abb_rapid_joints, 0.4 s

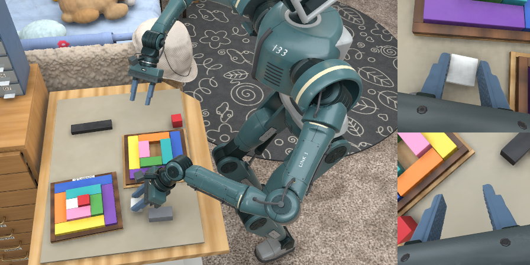R joints 65 66 -81 112 -103 43 -4, 484 -201 104, 41 47 -78, 76 -65 0, 48. L joints 51 39 -68 94 -146 55 43, 590 162 44, 63 -17 -76, -26 -97 0, 36. Torso joints 341. Base. Camera 638 885 1163, -21 -62 -75, -95 32 0
T_ROB_R: MoveAbsJ [65.2,65.6,-81.0,112.4,-102.6,42.7,-3.5], vmax, fine, tool0;
T_ROB_R: g_MoveTo 48.0;
T_ROB_L: MoveAbsJ [51.4,39.5,-68.1,93.9,-145.8,55.3,43.2], vmax, fine, tool0;
T_ROB_L: g_MoveTo 35.9;
Set_torso [340.5];
Set_base [0.0,0.0,0.0];

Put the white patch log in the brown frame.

T_ROB_L: MoveAbsJ [51.9,39.8,-67.8,94.7,-145.2,56.1,43.1], vmax, fine, tool0;
T_ROB_L: g_MoveTo 0.0;
Set_base [-0.2,0.1,0.0];
